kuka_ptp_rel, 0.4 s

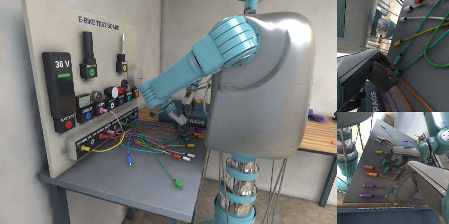R joints 94 63 -122 123 87 -38 -19, 317 -214 88, -18 -13 -97, 25 95 -17, 12, tips 17 28 106, 18 66 108, 6 43 74. L joints 62 -5 -88 60 101 -81 -134, 317 -106 25, -3 -39 -92, 99 -11 1, 0, tips 17 -38 106, 19 -57 108, 7 -43 69. Torso joints 335. Base. Camera -46 750 429, 44 -84 -30, -88 -47 4

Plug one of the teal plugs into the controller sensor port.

R: PTP_REL {A1 -0.12, A2 -0.10, A3 -0.03, A4 -0.14, A5 -0.01, A6 0.10, A7 -0.03}
R: GRIP(12.6)
L: PTP_REL {A1 2.05, A2 -5.70, A3 -2.19, A4 -3.18, A5 -0.58, A6 -3.54, A7 -0.78}
L: GRIP(14.1)
L: SET_thumb({thumb_x -0.1, thumb_y 3.8, thumb_z -0.3})
L: SET_index({index_x -1.0, index_y -4.1, index_z -0.4})
L: SET_middle({middle_x 0.0, middle_y 0.2, middle_z 2.3})
